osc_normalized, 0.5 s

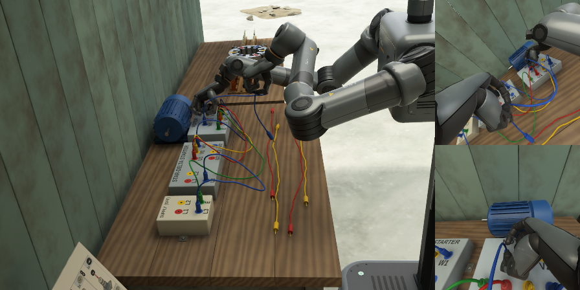R 715 -228 88, 4 65 -76, 97 -22 -14, 4, tips 17 32 107, 25 61 109, 6 44 75, -13 40 67. L 508 -84 221, 3 -1 -100, -100 5 -3, 0, tips 17 -38 107, 24 -50 109, 6 -45 63, -14 -43 56. Base. Camera 405 1353 814, 15 -87 -47, -99 -12 -10

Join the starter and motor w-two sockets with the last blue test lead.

[0.000, 0.000, 0.000, 0.000, 0.000, 0.000, 0.91, 0.000, 0.000, 0.000, 0.000, 0.000, 0.000, 0.000, 0.000, 0.000, 0.000, 0.000, 0.000, -0.058, 0.506, -0.055, 0.007, 0.006, 0.518, 1.00, 0.000, 0.000, 0.000, 0.000, 0.000, 0.000, 0.000, 0.000, 0.000, 0.000, 0.000, 0.000, 0.000, 0.000, 0.000]
